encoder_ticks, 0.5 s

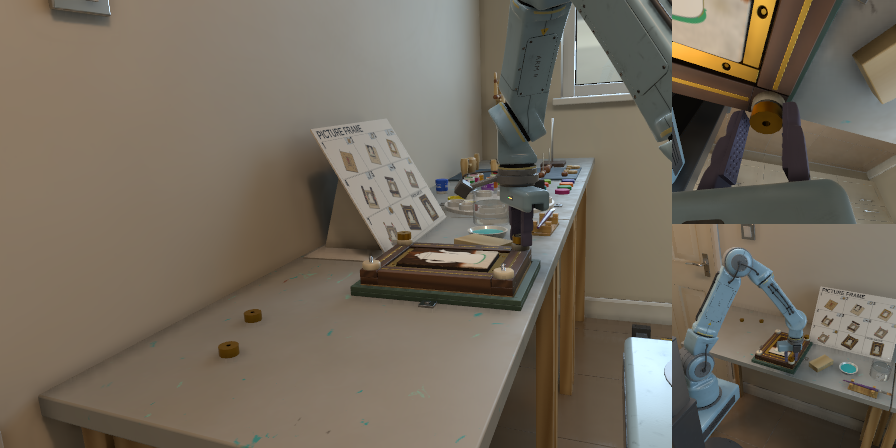R joints 23 27 -29 122 11 42 70, 350 -299 65, 1 0 -100, 53 -85 1, 32. Torso joints 398. Base. Camera 203 691 304, 44 -87 -20, -90 -43 -7
2312,2353,1721,3432,2175,2524,2842,32,398,0,0,2048

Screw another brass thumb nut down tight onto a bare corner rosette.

2473,2317,1954,3444,2014,2496,2259,32,397,0,0,2048
